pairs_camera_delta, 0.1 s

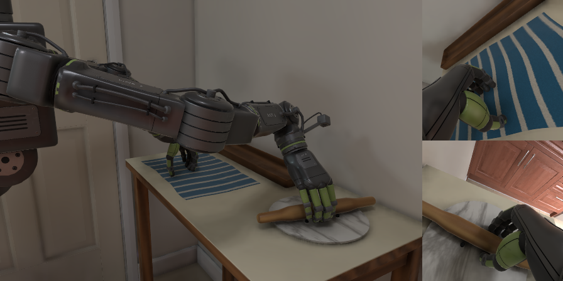R 241 154 794, 16 93 34, 31 28 -91, 44, tips 15 16 125, 21 75 126, 4 75 125, -12 76 122, -28 77 109. L -87 88 1066, 1 96 28, -78 18 -60, 56, tips 15 -11 125, 21 -82 125, 4 -82 125, -12 -83 122, -28 -85 110. Base. Camera 396, 0 -96 -28

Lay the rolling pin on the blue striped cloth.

R: position x=+0 y=+0 z=+0 grip=-4 thumb thumb_x=+0 thumb_y=+2 thumb_z=+0 index index_x=+0 index_y=-2 index_z=+0 middle middle_x=+0 middle_y=-1 middle_z=+0 ring ring_x=+0 ring_y=-1 ring_z=+0 little little_x=+0 little_y=-1 little_z=+0 | L: position x=+0 y=+4 z=+0 grip=+1 thumb thumb_x=+0 thumb_y=+0 thumb_z=+0 index index_x=+0 index_y=+0 index_z=+0 middle middle_x=+0 middle_y=+0 middle_z=+0 ring ring_x=+0 ring_y=-1 ring_z=+0 | base forward=+0 left=+0 turn_left=+0.0
